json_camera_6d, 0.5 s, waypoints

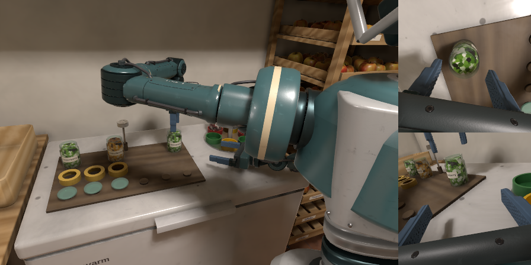R 73 67 887, -91 -14 40, 42 -39 82, 108. L -90 -32 900, -4 89 46, -6 45 -89, 69. Base. Camera 506, 5 -89 -45
{"right": {"position": [0.073, 0.067, 0.887], "rotation": [-0.044, -0.910, -0.413, 0.417, -0.392, 0.820], "gripper": 0.108}, "left": {"position": [-0.090, -0.032, 0.900], "rotation": [0.997, 0.065, -0.033, -0.059, 0.453, -0.889], "gripper": 0.069}, "base": [0.000, 0.000, 0.000]}

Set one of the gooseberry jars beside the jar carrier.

{"right": {"position": [0.073, 0.067, 0.887], "rotation": [-0.044, -0.910, -0.413, 0.417, -0.392, 0.820], "gripper": 0.108}, "left": {"position": [-0.095, 0.014, 0.923], "rotation": [0.997, 0.066, -0.034, -0.060, 0.452, -0.890], "gripper": 0.069}, "base": [0.000, 0.000, 0.000]}
